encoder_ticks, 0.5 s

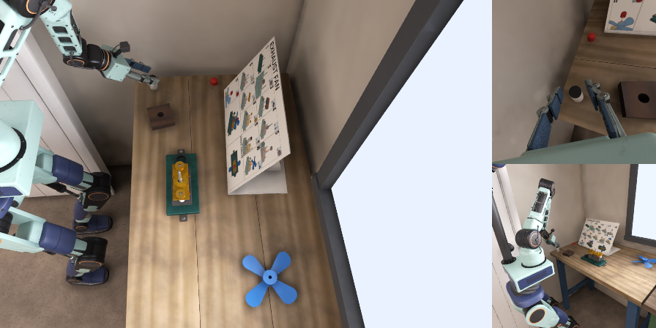R joints -21 39 34 136 42 -46 148, 404 348 73, 61 32 -72, 47 -88 0, 52. Torso joints 355. Base. Camera 568 -545 1058, 12 46 -88, 99 -11 8
1809,2492,2430,3591,2523,1528,3728,52,355,0,0,2048

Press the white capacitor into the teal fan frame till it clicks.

1804,2561,2416,3573,2479,1485,3746,52,355,0,0,2048
